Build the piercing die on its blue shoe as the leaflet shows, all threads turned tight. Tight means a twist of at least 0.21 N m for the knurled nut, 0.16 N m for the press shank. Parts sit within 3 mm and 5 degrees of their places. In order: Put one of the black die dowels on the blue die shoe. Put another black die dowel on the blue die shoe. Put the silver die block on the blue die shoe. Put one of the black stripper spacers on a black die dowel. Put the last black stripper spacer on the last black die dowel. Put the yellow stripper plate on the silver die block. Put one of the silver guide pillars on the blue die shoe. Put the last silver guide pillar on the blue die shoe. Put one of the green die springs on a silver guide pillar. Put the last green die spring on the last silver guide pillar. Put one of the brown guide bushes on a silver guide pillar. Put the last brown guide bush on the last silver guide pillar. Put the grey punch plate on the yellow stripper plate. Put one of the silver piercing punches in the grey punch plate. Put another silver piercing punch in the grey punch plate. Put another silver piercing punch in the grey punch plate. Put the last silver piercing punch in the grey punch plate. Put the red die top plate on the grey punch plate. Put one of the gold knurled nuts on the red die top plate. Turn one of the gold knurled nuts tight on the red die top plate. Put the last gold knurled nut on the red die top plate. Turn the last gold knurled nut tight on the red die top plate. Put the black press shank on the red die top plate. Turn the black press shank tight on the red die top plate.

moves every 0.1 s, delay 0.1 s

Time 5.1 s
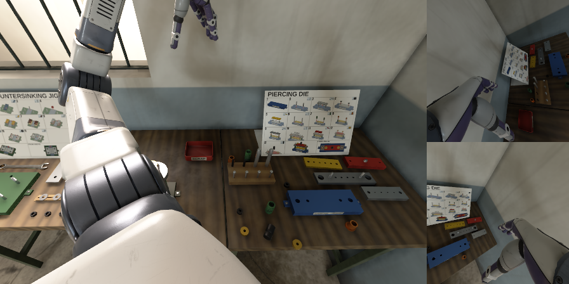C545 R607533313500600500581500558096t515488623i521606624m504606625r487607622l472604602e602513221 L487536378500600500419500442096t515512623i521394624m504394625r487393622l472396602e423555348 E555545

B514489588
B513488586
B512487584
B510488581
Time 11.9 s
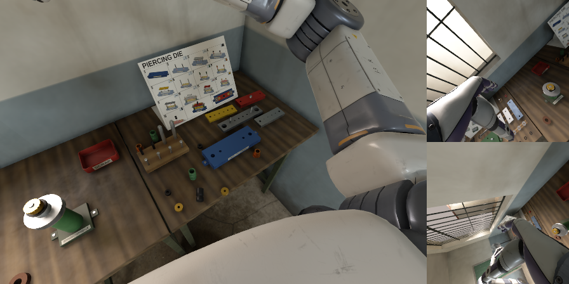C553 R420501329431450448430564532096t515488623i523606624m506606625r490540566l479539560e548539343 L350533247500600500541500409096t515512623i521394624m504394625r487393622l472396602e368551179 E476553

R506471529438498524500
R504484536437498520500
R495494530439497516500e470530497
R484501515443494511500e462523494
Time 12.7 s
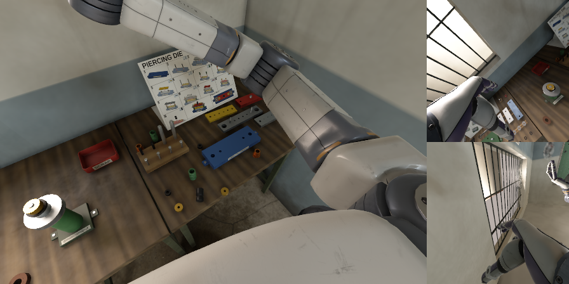C553 R416493348459436564412511454096t515488623i523606624m506606625r490540566l479539560e527560340 L350533247500600500541500409096t515512623i521394624m504394625r487393622l472396602e368551179 E476553

R503643528437504480500e507552489
R516648517437506479500e515549489
R527630506438508483500e521535493
R534602500441511488500e525519498
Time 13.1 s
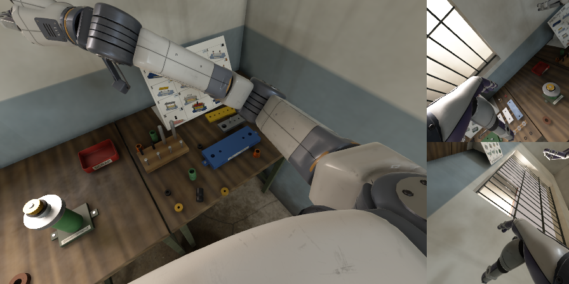C553 R415546358456514589410493456096t515488623i523606624m506606625r490540566l479539560e528579336 L350533247500600500541500409096t515512623i521394624m504394625r487393622l472396602e367551179 E476553

R536575497447514491500e524506502
R535559494453515492500e522503502
R533549492458515492500e520502502
R531540490463515493500e518502501
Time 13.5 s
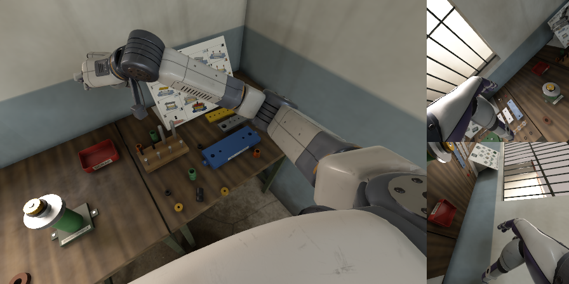C553 R429582357475576561403482482096t515488623i523606624m506606625r490540566l479539560e537584336 L350533247500600500541500409096t515512623i521394624m504394625r487393622l472396602e367551179 E476553

R529533488467514493500e517501501
R527526487472513493500e515501500
R523520489476511494500e512501500
R519516490481509494500e510500500
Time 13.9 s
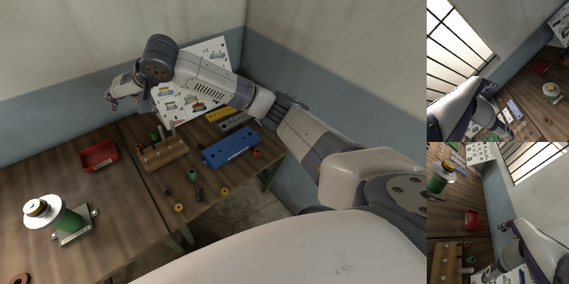C553 R441597351491597524401489507096t515488623i523606624m506606625r490540566l479539560e544585336 L350533247500600500541500409096t515512623i521394624m504394625r487393622l472396602e367551179 E476553

R515512492485508495500e508501500
R511508494489506496500e506500500
R507505496493504498500e504500500
hold
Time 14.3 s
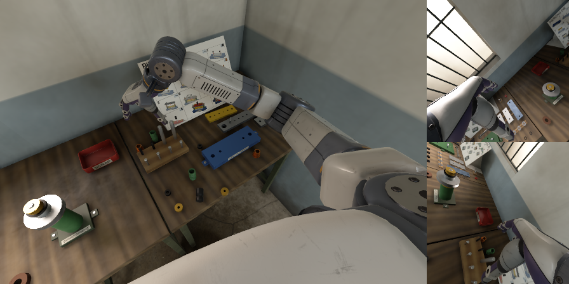C553 R448602347499600503402498520096t515488623i523606624m506606625r490540566l479539560e548586336 L350533247500600500541500409096t515512623i521394624m504394625r487393622l472396602e367551179 E476553

hold
R500500500
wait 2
R496512505500498500500t500508501i500489501m500492500
R492525509500497500500t500512501i500485501m500488500
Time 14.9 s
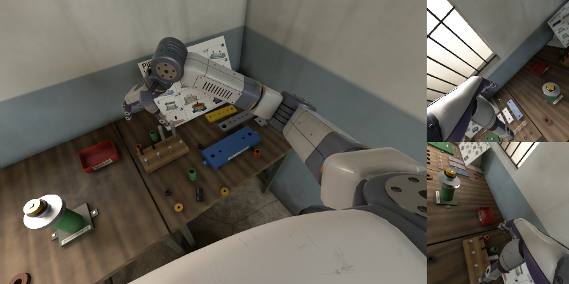C553 R449603346500600500402500521096t515488623i523605624m506606625r490540566l479539560e548586336 L350533247500600500541500409096t515512623i521394624m504394625r487393622l472396602e367551179 E476553

R488540514499496499500t500514501i500487500m500488500
R486546517500496500500t500512500i501489500m500488500
R484551519500495500500t500512500i500488500m500488500
R484551518500495500500t500513500i500488500m500488500
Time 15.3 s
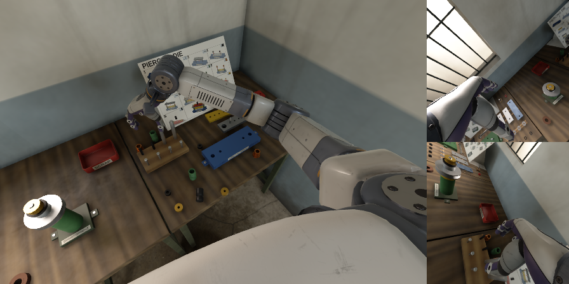C553 R444618352500600500401500516068t515505624i524586625m506589625r490540566l479539560e546590334 L350533247500600500541500409096t515512623i521394624m504394625r487393622l472396602e367551179 E476553

R485550517500495500500t500512500i500488500m500488500
R487548516501496500500t500510500i500488500m500488500
R491541511501497501500t500509500i500495500m500488500
R495531506t500508500i500495500m500495500
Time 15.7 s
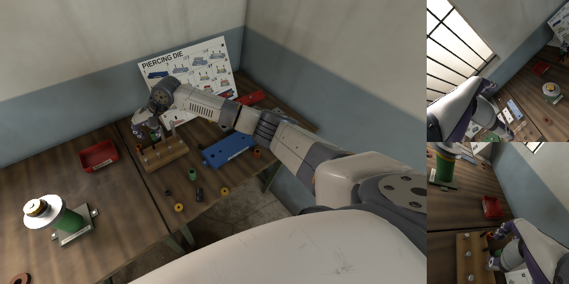C553 R439637358501600499400501510038t515519624i524570625m506574625r490540566l479539560e539595330 L350533247500600500541500409096t515512623i521394624m504394625r487393622l472396602e367551179 E476553

R498518502t500503500m500496500
Ri500499500m500499500
R500500500500500500500t500506499i500497499m500495499r500500499l500501499
Rt500501500i500499500m500499500r500501500l500501500
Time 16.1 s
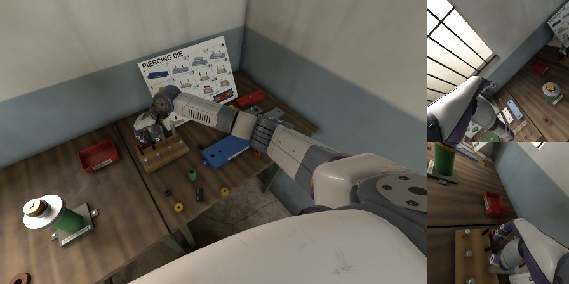C553 R438643359500600500400500509029t515524624i524568625m506568625r490540566l479539560e537598328 L350533247500600500541500409096t515512623i521394624m504394625r487393622l472396602e367551179 E476553

Rt500506499i500497500m500497499r500500499l500500499
R500504501t500499500i500501500m501501500r500500501l500500501
R499513500
R499520500i500502500
